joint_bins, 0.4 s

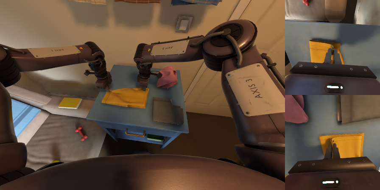R joints 108 1 -128 69 -60 30 81, 566 -23 54, 0 0 -100, -98 19 0, 4. L joints 107 33 -123 80 -69 17 35, 566 231 50, 0 0 -100, 98 -19 0, 7. Torso joints 660. Base. Camera 131 0 562, 60 -1 -80, -2 -100 0

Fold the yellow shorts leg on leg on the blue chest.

125 127 126 124 130 127 126 1 125 126 128 124 129 128 127 1 128 128 128 128
